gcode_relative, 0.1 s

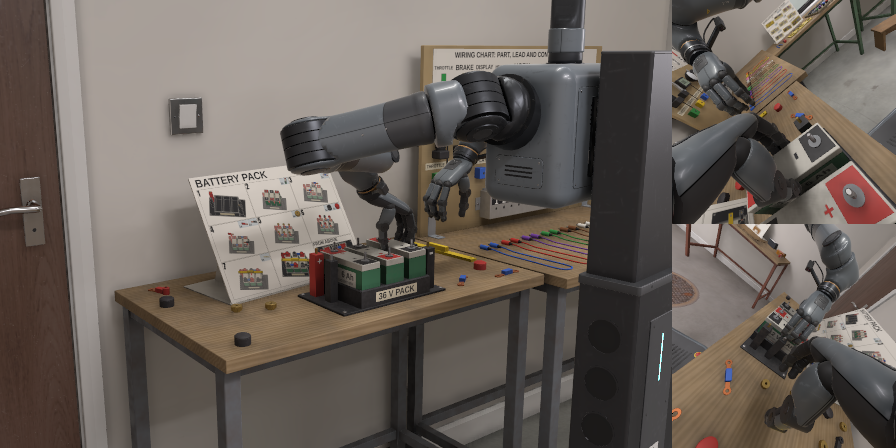R 452 -196 150, 0 0 -100, 12 99 0, 56, tips 17 10 124, 27 83 125, 6 83 125, -16 83 122. L 454 9 108, 1 0 -100, 13 99 0, 45, tips 16 -16 124, 26 -77 125, 6 -77 125, -15 -77 121. Base. Camera -695 1298 538, 71 -67 -22, -69 -72 0

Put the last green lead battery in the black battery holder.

T1 G91 G1 X0.0 Y0.0 Z0.0 A0.0 B0.0 C0.0 S55.5
T2 G91 G1 X-0.1 Y-0.4 Z-2.6 A0.0 B0.0 C0.0 S29.5
